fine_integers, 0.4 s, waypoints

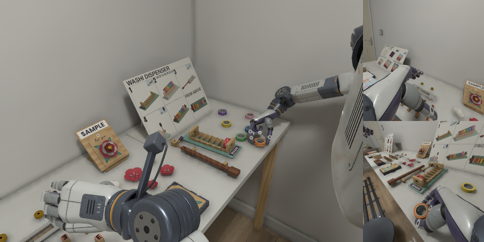R 301 -478 23, -18 65 -74, 97 26 -1, 25, tips 15 18 124, 15 73 125, 6 43 69, -10 40 61, -21 40 55. L 540 170 254, 61 -50 -61, -77 -56 -30, 96, tips 15 12 123, 21 -106 124, 4 -106 125, -13 -107 122, -28 -104 102. Base. Camera 221 396 597, 39 -78 -50, -90 -43 -3
30123,-47832,2349,-15172,-19684,-5858,2529,1502,1811,12441,1538,7335,12535,641,4344,6870,-975,3989,6097,-2102,3956,5543,53963,17028,25385,23235,-13944,13161,9600,1505,1196,12309,2111,-10565,12424,398,-10618,12530,-1256,-10690,12154,-2815,-10437,10222,0,0,0

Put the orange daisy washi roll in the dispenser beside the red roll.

32252,-46456,9392,-14020,-24430,-6557,1146,1501,2111,12342,1541,6933,12441,641,4446,6596,-969,4129,5911,-2100,4005,5343,53945,17043,25397,23234,-13944,13164,9600,1503,1195,12310,2112,-10562,12425,398,-10616,12531,-1257,-10692,12153,-2816,-10435,10223,1,-1,0
